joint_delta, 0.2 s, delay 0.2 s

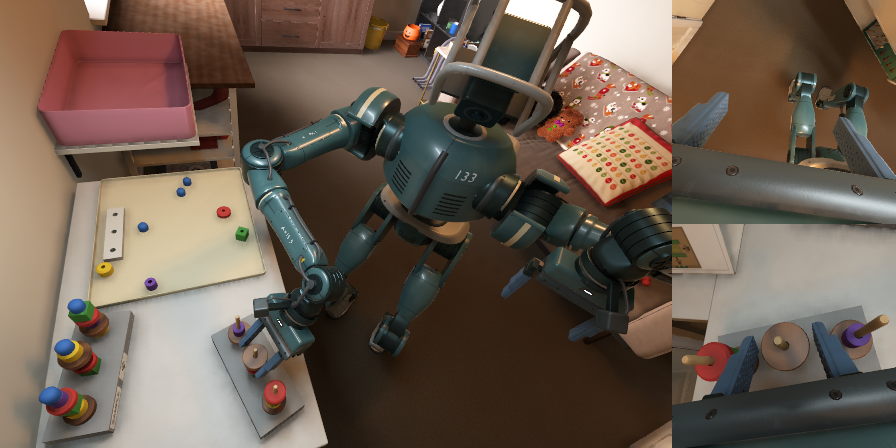R joints 87 17 -93 85 47 -85 -90, 609 -77 118, 61 -21 -77, -32 -95 1, 57. L joints 147 69 -108 121 -55 109 -125, 300 292 320, 0 0 -100, 0 -100 0, 110. Torso joints 300. Base. Camera 753 79 778, -60 -26 -76, -57 80 17

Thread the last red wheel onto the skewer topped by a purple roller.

R520506514532517467505500 B500500500
